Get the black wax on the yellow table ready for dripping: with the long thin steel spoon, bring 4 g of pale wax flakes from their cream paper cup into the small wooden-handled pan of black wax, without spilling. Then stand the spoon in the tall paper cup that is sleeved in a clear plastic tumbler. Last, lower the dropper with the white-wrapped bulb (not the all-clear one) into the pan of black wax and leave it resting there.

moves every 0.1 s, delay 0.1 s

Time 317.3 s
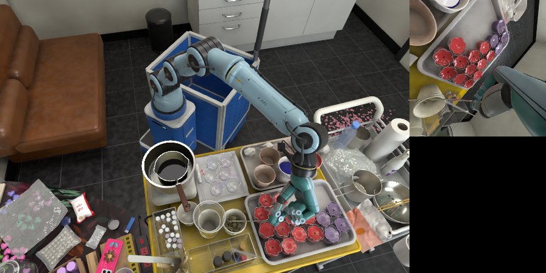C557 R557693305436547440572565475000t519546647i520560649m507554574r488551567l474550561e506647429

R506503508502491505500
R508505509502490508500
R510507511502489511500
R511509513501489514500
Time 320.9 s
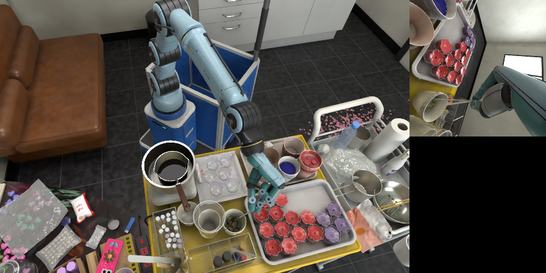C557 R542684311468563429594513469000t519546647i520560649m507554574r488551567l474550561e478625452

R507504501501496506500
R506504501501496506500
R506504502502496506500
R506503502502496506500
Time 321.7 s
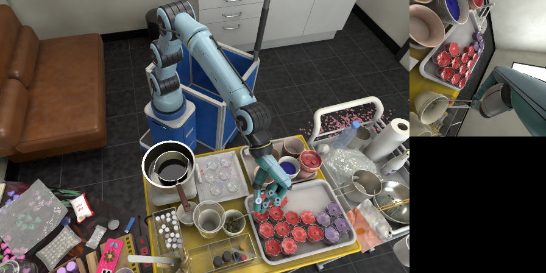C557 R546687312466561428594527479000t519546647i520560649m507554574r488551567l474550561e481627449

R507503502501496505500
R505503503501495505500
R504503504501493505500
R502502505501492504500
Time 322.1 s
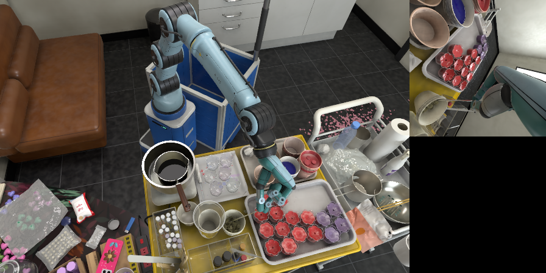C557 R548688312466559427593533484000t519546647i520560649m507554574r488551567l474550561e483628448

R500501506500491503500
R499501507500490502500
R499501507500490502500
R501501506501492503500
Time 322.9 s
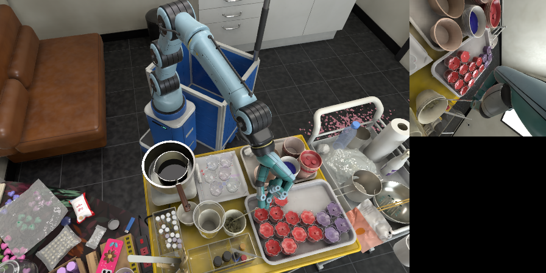C557 R550689316475557422591541500000t519546647i520560649m507554574r488551567l474550561e481627449

R508502500500500507500
R509502500499500507500
R509503500499500508500
R509504500499500508500
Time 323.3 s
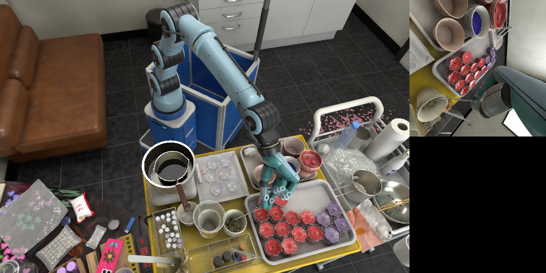C557 R552689315471555422588548501000t519546647i520560649m507554574r488551567l474550561e484628448

R509503500500500509500
R509503500500500509500
R509504500500501509500
R509504500499501509500
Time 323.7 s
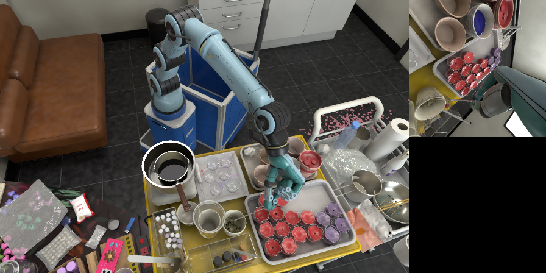C557 R555690315466552421583556501000t519546647i520560649m507554574r488551567l474550561e488630446

R510505500499500509500
R511508501499499511500
R512509501499499514500
R513512502499498517500
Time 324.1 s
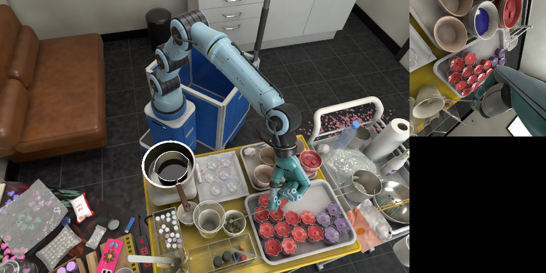C557 R557692315461547421576564500000t519546647i520560649m507554574r488551567l474550561e493633444

R515515502499497519500
R515514503498497519500
R515512504498496519500
R513500506498494516500
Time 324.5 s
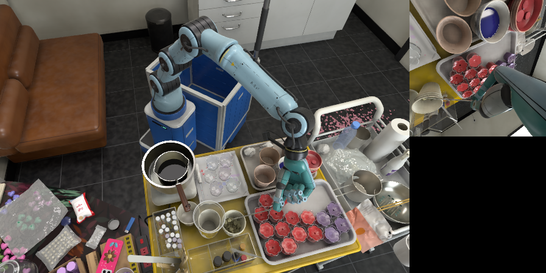C557 R562696316455538419562578502000t519546647i520560649m507554574r488551567l474550561e500637441

R510489508498492513500
R506485507499493508500
hold
hold
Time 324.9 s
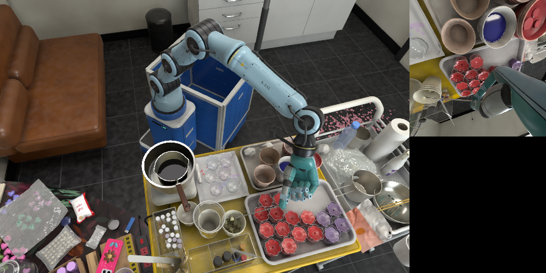C557 R565694318456529415549587504000t519546647i520560649m507554574r488551567l474550561e504639441

hold
hold
hold
hold
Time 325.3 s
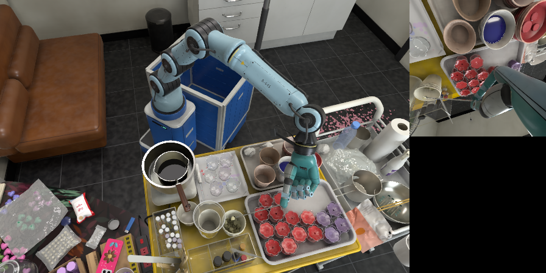C557 R566693318457529415548588505000t519546647i520560649m507554574r488551567l474550561e504639442

R502482499500501501500
R503465499500501502500
R500454505
R494456515500501502500
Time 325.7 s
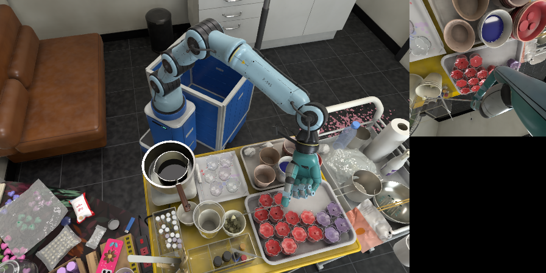C557 R566689318456528415547588505000t519546647i520560649m507554574r488551567l474550561e505639441

R485464530
R477473543
R471479552
R468482557
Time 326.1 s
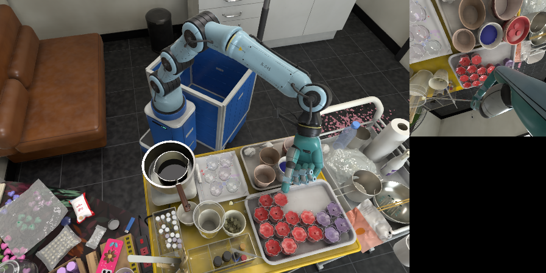C557 R562676325455527415546589504000t519546647i520560649m507554574r488551567l474550561e501634447

R467484559
R465485559
R462486553
R457487544501501498500
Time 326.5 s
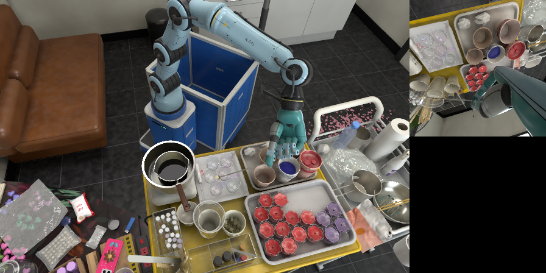C557 R552671344455527415545589504000t519546647i520560649m507554574r488551567l474550561e487623463

R449488528501501496500
R442488513502501494500
R437488501502500492500
R436486494502500489500
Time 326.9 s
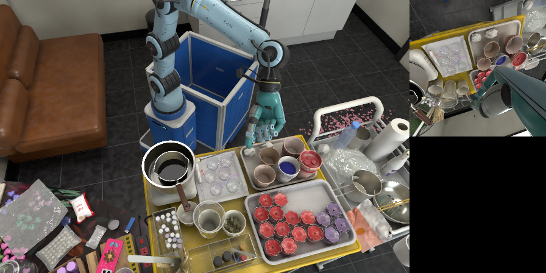C557 R536667355456529415548587504000t519546647i520560649m507554574r488551567l474550561e472618476

R438481493501501482500
R443475494500501475500
R446468497499501467500
R450465498499501462500
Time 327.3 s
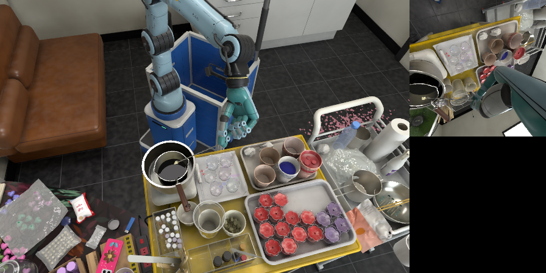C557 R517662353462537416563577506000t519546647i520560649m507554574r488551567l474550561e460615486

R451466500499502461500
R453470500498502462500
R453475500498502463500
R453480500498502463500
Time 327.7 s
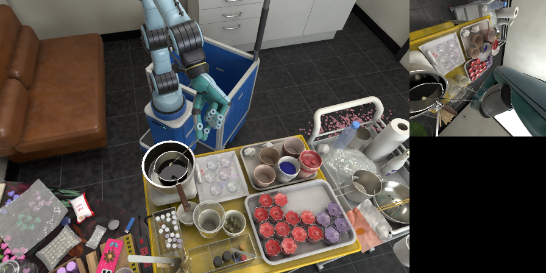C557 R501652353479550416589545504000t519547647i520560649m507554574r488551567l474550561e452615500

R451486500498502463500
R448490501498502462500
R445495501497502461500e513498504
R442503501497502459500
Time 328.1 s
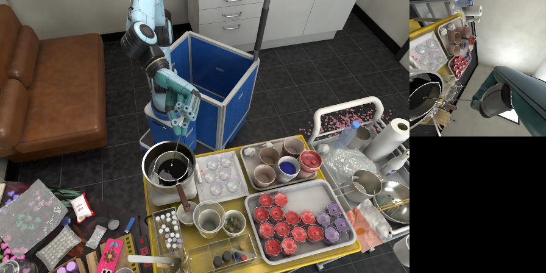C557 R487648353499554416600505502000t519547647i520560649m507554574r488551567l474550561e454616507

R440510500497502458500
R439516500497502457500
R445518501497502461500
R462514500498501473500
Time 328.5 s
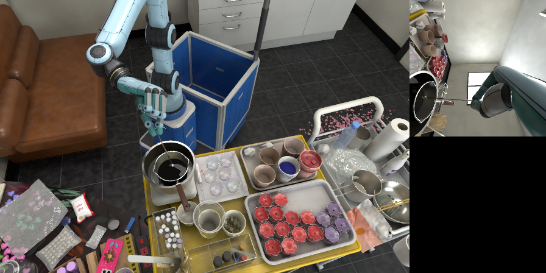C557 R469649354521547414591460501000t519547647i520560649m507554574r488551567l474550561e457615504

hold
R494503500
hold
hold
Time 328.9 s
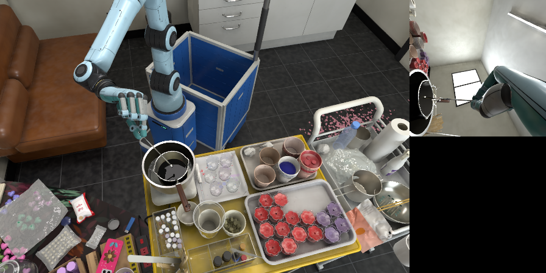C557 R459652354531539413580440501000t518547647i520560649m507554574r488551567l474550561e456615497

R516484495502500508500
R532467489504500516500
R549459481505500521500
R557463474505501522500
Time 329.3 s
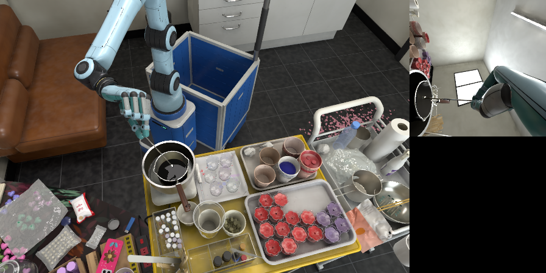C557 R463649352528543414583445500000t518547647i520560649m507554574r488551567l474550561e456615499

R563472468505501522500
R566479465504500521500
R567487462504500521500
R567494460504500521500
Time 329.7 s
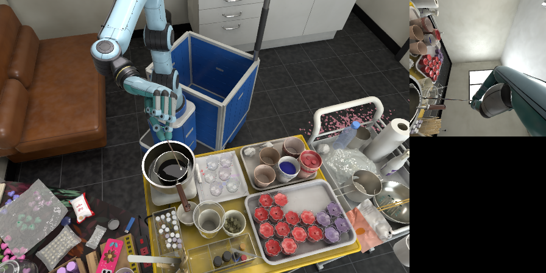C557 R482640343516554417594467496000t518547647i520560649m507554574r488551567l474550561e454614497

R566501457504500521500
R565506455504500520500
R563512453503500520500
R560517452503500520500
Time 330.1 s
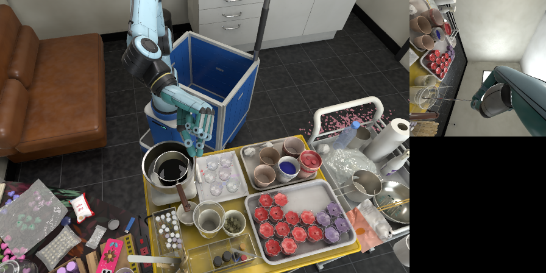C557 R502640330502561421599491495000t518547647i520560649m507554574r488551567l474550561e456615481

R556525451503500519500
R551529453503500518500
R536524466502500512500
hold
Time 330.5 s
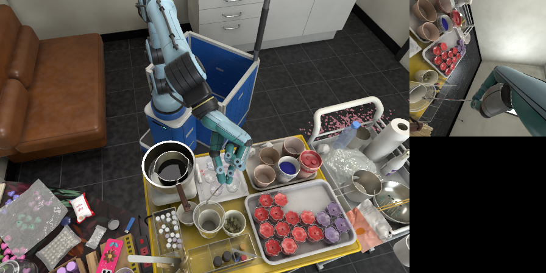C557 R519647314488563424599513495000t518547647i520560649m507554574r488551567l474550561e465620459

R507504494500500502500
hold
hold
hold
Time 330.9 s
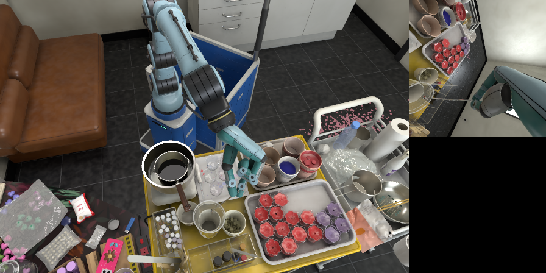C557 R524650310484563424598519495000t518547647i520560649m507554574r488551567l474550561e468622453

R521501501499497502500
R540504501498496504500
R551511501498496504500
R547519499498497503500
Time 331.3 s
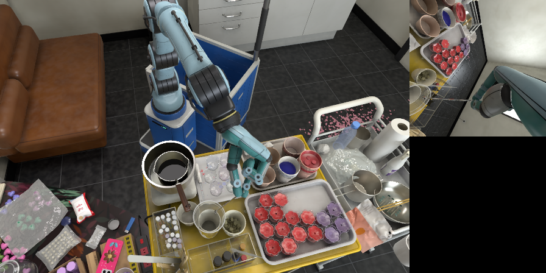C557 R529651310485562423598521498000t518547647i520560649m507554574r488551567l474550561e470623452

R533529497498500500500
R518540494498504497500
R503547492499509494500
R494547491499513492500
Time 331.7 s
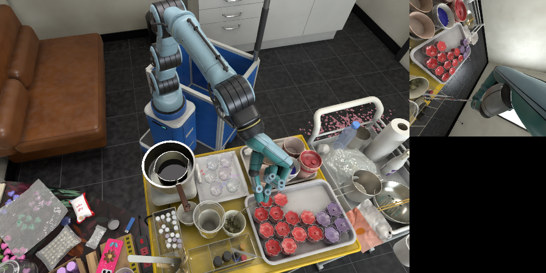C557 R542659309484561422597522497000t518547647i520560649m507554574r488551567l474550561e475625449

R489545490499518492500
R487539490498522492500
R489532490498523493500
R492524491498521495500
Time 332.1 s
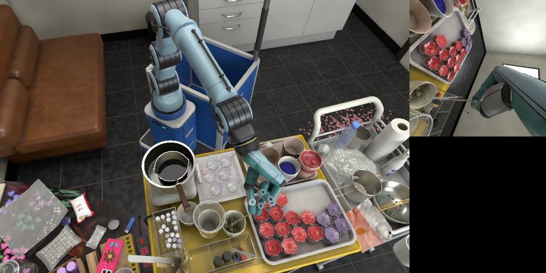C557 R538674305475562426597514479000t518547647i520560649m507554574r488551567l474550561e476625449

R496517492499519498500
R498513493500517500500
R500510493500516501500
R500509493500516502500
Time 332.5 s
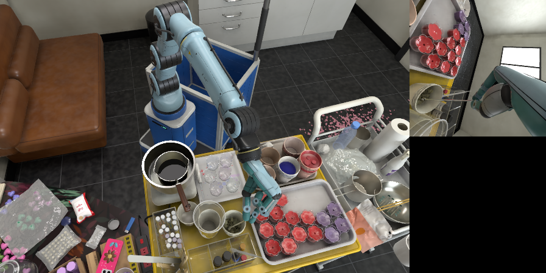C557 R536681303462563432590510458000t518547647i520560649m507554574r488551567l474550561e479626447

R499508493500516503500
R499507493501517503500
R499504492501518503500
R499502492502518503500
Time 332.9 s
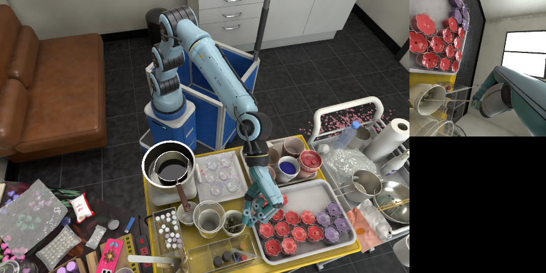C557 R535684301449562441581512443000t518547647i520560649m507554574r488551567l474550561e484630443

R500502492502518504500
R499502492503518504500
R500503491503516504500
R501503492504514504500
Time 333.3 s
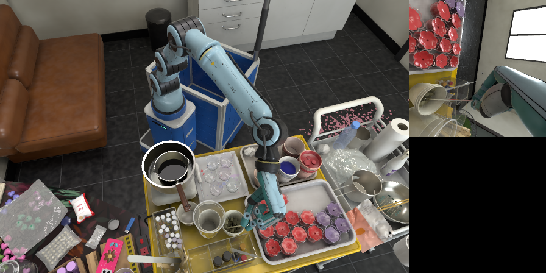C557 R534685299437562454568516428000t518547647i520561649m507554574r488551567l474550561e490635437

R502504492504511505500
R503504492505509505500
R503505492505507505500
R503504493505506504500
